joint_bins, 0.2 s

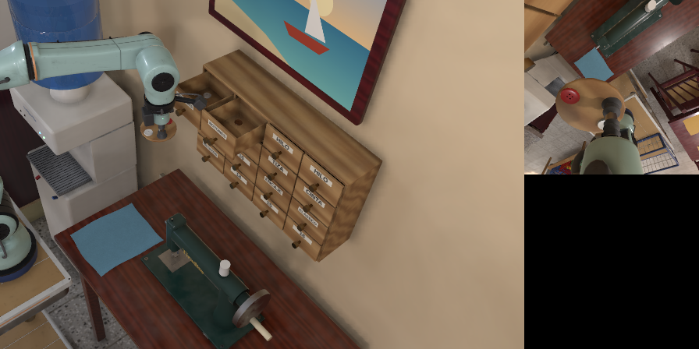R joints 11 2 -9 91 1 85 2, 643 -268 632, 4 0 -100, -38 -93 -1, 0. Camera 100 -1039 1567, 52 42 -74, 73 -67 13

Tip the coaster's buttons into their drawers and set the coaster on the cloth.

125 136 131 97 131 141 131 0
